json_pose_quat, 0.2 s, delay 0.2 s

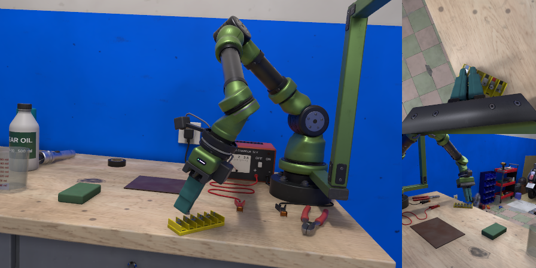R 281 318 951, 41 -10 -91, -22 -97 0, 7. Camera 192 920 1157, 11 -99 -11, -99 -12 7
{"arm": {"position": [0.281, 0.318, 0.951], "rotation": [0.025, 0.970, -0.110, 0.214], "gripper": 0.007}}

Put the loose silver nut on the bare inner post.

{"arm": {"position": [0.282, 0.318, 0.942], "gripper": 0.005}}
